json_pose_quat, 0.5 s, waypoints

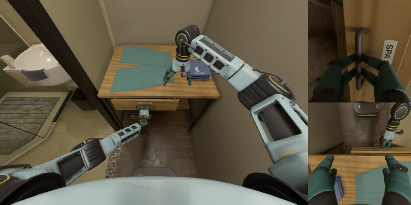R 556 -122 363, 0 0 -100, 0 100 0, 112, tips 19 -66 131, 19 66 131, -19 66 131, -19 -66 131. L 575 67 48, 86 -1 -50, 50 0 86, 0, tips 19 3 126, 19 -5 130, -19 -5 129, -19 1 128. Base. Head 0 55. Camera 128 0 780, 57 0 -82, 0 -100 0
{"right": {"position": [0.556, -0.122, 0.363], "rotation": [0.001, 0.000, -1.000, 0.000], "gripper": 0.112, "thumb": [0.019, -0.066, 0.131], "index": [0.019, 0.066, 0.131], "middle": [-0.019, 0.066, 0.131], "ring": [-0.019, -0.066, 0.131]}, "left": {"position": [0.575, 0.067, 0.048], "rotation": [0.356, 0.613, 0.612, 0.349], "gripper": 0.000, "thumb": [0.019, 0.003, 0.126], "index": [0.019, -0.005, 0.130], "middle": [-0.019, -0.005, 0.129], "ring": [-0.019, 0.001, 0.128]}, "base": [0.000, 0.000, 0.000], "head": [0.000, 0.960]}

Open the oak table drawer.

{"right": {"rotation": [0.002, 0.000, -1.000, 0.001]}, "left": {"position": [0.526, 0.068, 0.048], "rotation": [0.357, 0.613, 0.612, 0.350], "thumb": [0.019, -0.020, 0.111], "index": [0.019, 0.033, 0.095], "middle": [-0.019, 0.033, 0.094], "ring": [-0.019, -0.034, 0.095]}}
